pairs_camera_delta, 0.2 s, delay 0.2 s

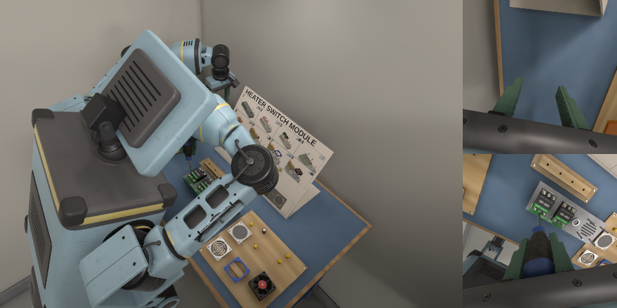R -142 -12 1002, -4 68 73, 99 12 -5, 29. L -47 -230 1300, -3 64 76, -85 38 -36, 51. Base. Camera 973, 4 -64 -76

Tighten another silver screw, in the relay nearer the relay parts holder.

R: position x=+2 y=+0 z=+0 rotation rx=+1.8 ry=-35.5 rz=-42.8 grip=-29 | L: position x=+0 y=+0 z=+0 | base forward=+0 left=+0 turn_left=+0.0
